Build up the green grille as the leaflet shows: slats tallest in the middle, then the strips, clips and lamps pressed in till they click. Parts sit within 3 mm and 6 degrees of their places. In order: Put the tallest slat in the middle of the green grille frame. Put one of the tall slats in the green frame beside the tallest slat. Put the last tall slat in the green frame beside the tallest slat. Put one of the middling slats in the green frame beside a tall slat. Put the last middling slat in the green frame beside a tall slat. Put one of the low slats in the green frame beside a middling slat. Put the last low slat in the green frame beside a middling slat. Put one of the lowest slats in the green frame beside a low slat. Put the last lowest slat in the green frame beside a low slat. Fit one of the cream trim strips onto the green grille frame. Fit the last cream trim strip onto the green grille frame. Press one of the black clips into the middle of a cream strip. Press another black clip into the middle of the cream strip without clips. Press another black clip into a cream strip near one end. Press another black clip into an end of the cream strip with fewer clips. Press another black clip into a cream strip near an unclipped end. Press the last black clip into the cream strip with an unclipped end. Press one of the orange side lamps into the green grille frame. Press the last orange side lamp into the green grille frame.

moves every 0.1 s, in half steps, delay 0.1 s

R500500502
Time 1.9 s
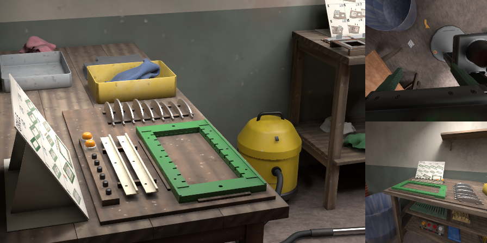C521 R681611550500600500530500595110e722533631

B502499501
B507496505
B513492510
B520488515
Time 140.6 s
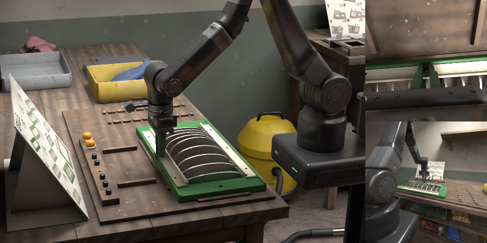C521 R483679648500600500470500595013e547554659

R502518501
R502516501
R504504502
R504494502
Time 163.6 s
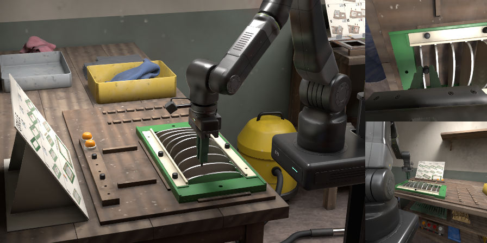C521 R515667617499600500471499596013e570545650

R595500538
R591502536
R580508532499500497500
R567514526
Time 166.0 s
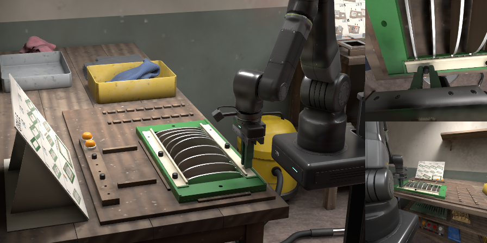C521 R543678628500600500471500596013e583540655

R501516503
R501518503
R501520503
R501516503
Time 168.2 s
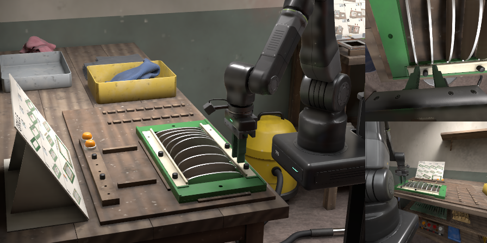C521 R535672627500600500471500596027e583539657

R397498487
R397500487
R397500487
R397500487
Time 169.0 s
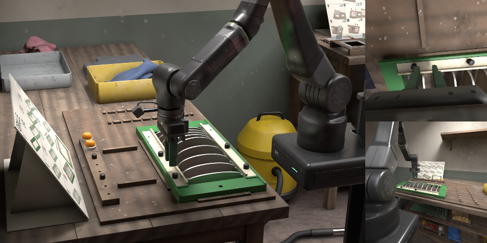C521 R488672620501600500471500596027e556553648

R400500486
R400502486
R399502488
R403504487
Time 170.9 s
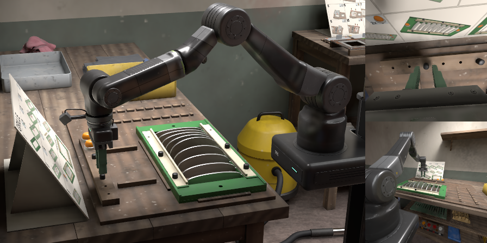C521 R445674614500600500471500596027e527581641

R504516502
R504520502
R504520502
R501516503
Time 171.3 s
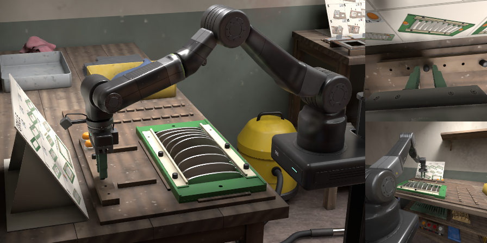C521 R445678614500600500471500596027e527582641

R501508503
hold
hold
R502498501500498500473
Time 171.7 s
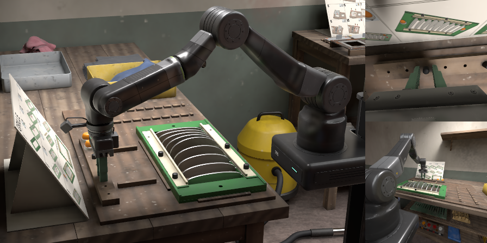C521 R445680614500600500471500596027e526583641

R502498501
hold
hold
hold
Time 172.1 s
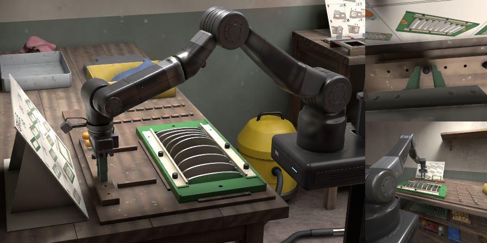C521 R446680614500600500470500595016e526583641

hold
R502496501
R502484501
R502470501
R501464503
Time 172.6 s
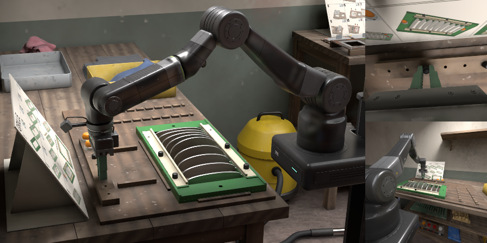C521 R446679614500600500470500595013e526583641

R504464506
R516462518
R533458536
R552464557
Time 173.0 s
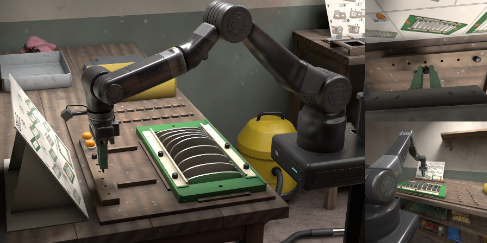C521 R447671616500600500470500595013e529578643

R565474573
R570484580
R573490579
R573494579
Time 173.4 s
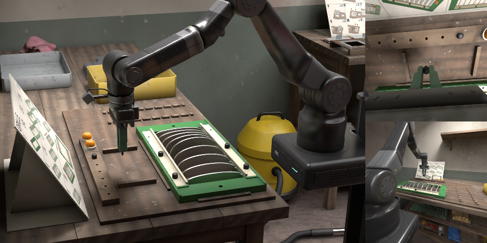C521 R460665630500600499470500595013e539563652

R572494581
R572494581
R573496579
R573496579
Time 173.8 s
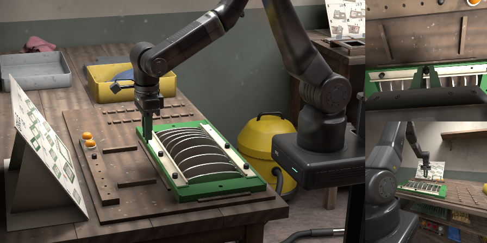C521 R474664646500600500470500595013e550551662

R571494578
R571494578
R573496579
R573496579
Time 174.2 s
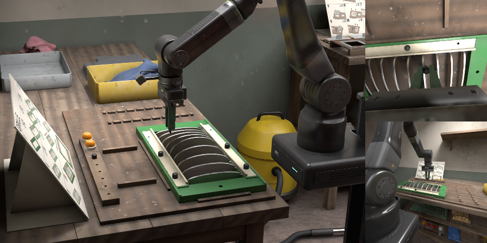C521 R492663665500600499470500595013e561543671

R573496579
R573498579
R571500578
R566504574
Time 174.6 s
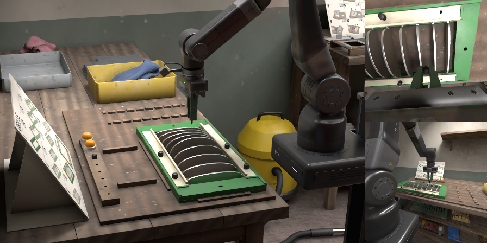C521 R508663683500600499470501595013e572538679

R558510564
R540520543
R524530525
R511534511
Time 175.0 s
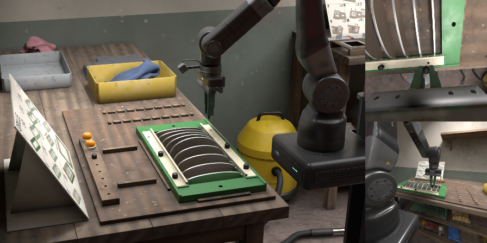C521 R520666697500600499470501595013e578536684

R503532503
R500520500
R501506498
hold
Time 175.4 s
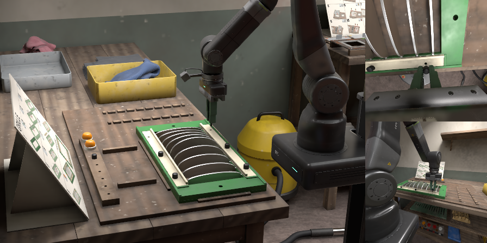C521 R521672698500600500470500595013e573538684

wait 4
R501500498
hold
hold
hold
R500508500
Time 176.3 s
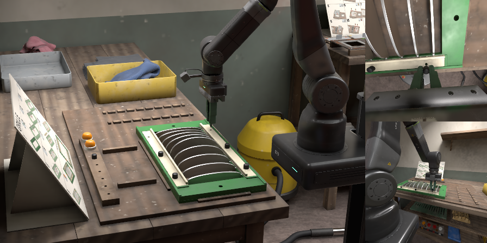C521 R521672698500600500470500595013e573538684

R500518500
R502522501
R502524501
R503522499
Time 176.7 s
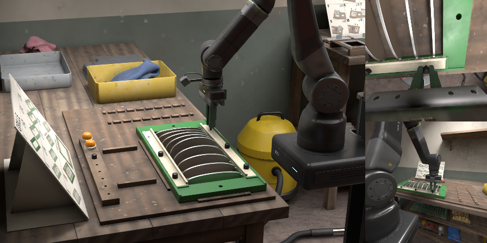C521 R521676698500600500470500595013e569539684

R501518498
R500514500
R502516501
R502518501
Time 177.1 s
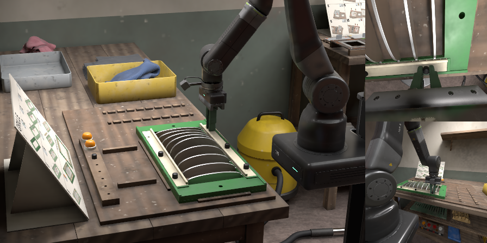C521 R521679698500600500470500595013e566540684

R502516501
R502504501
R502494501
R502492501
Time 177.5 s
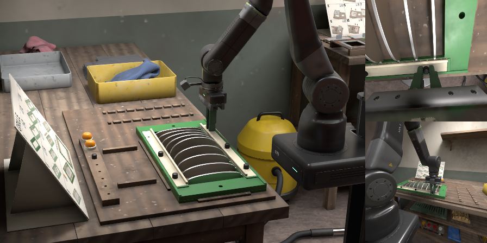C521 R521679698500600500470500595013e566540684

R502490501
hold
hold
R502490501502500501514
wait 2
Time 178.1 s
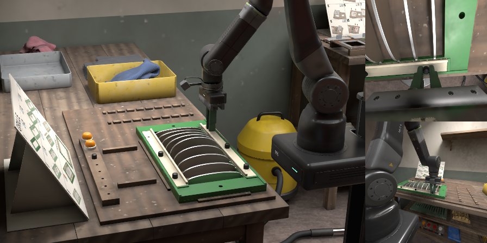C521 R521679698500600500470500595013e566540683

hold
hold
hold
hold
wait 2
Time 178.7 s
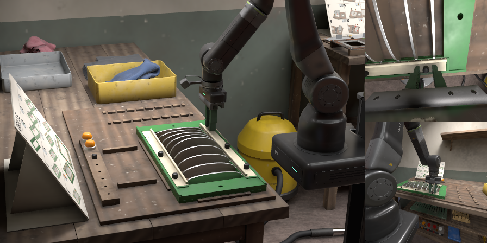C521 R521677698500600500470500595027e567540684

hold
R503496499
R503484499
R499472497
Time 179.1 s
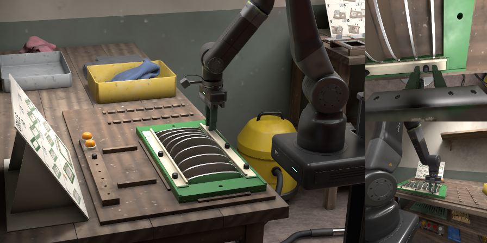C521 R521677698500600500470499595027e568540684

R493466495
R476470485
R447478467
R421488451
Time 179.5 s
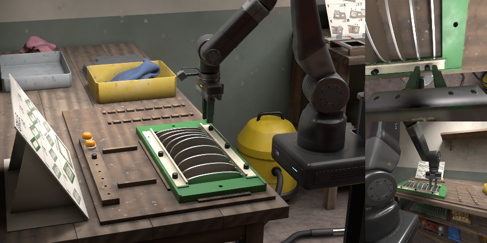C521 R517670696500600501470499595027e573538683

R411496445
R407500443
R405500442
R405502442
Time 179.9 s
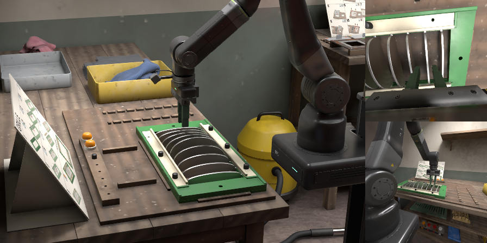C521 R497669683500600501470499595027e562542678

R407502443
R407502443
R409502444
R409502444
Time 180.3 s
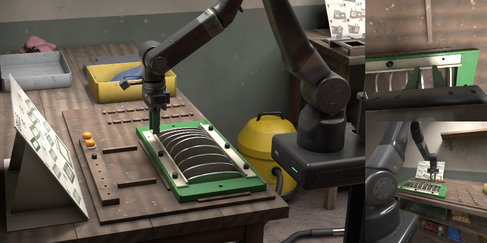C521 R475670670500600501470499595027e548551671

R407502443
R407504443
R407504443
R412506445
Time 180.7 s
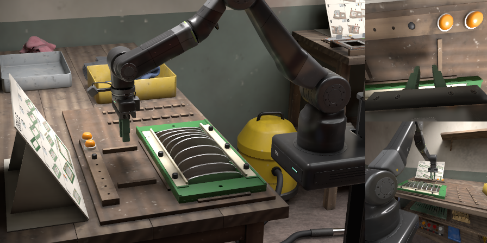C521 R454671658500600501470499595027e535562664

R419508450
R436510462
R457514473
R478512484
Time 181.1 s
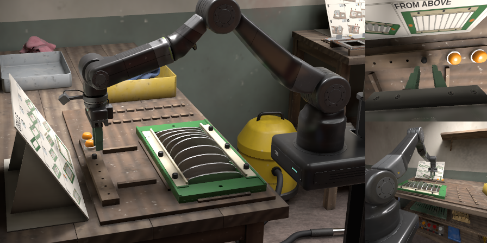C521 R439673648500600501470499595027e523577658

R493504495
hold
hold
hold
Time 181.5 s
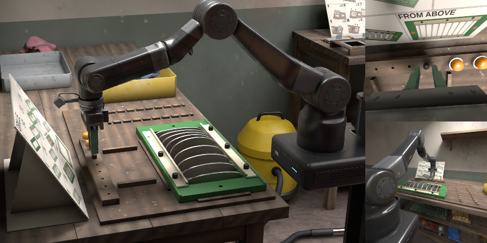C521 R435675646500600501470499595027e521581657

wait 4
R504506502
R504514502
R502520501
R502522501
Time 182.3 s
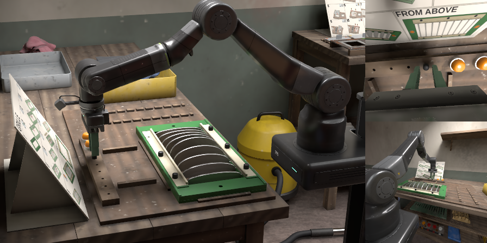C521 R436677646500600501470499595027e521581657

R502516501
R502506501
hold
R502500501500500500473
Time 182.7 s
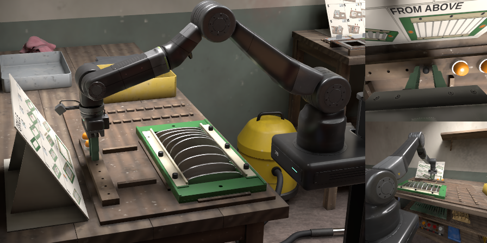C521 R436680646500600501470499595027e520582657

hold
R502498501
hold
R502496501
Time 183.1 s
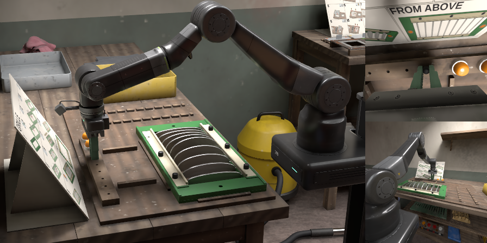C521 R436680647500600501470499595014e520583657

R502486501
R502474501
R504468502
R507468505
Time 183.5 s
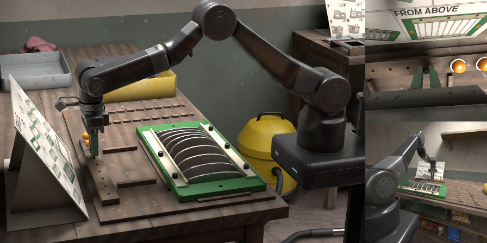C521 R436676647500600501470500595013e520581657

R520470519
R539474536
R555480554
R566488565
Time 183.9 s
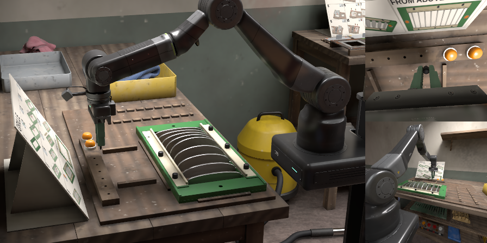C521 R442671652500600500470499595013e525574660

R571496569
R572500570
R571502569
R569504568
